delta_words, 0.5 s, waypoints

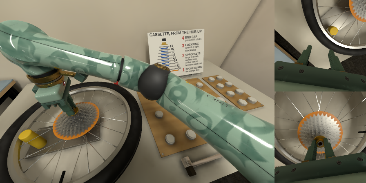R -231 285 217, -1 100 -1, 32 0 -95, 21. L -455 236 143, -1 100 0, 80 1 -59, 50. Base. Head -14 43. Camera 443, 0 68 73, 100 0 0

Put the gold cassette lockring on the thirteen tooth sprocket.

R left 1 down 2 near 1 cw 70 close 8 L left 1 B500500500
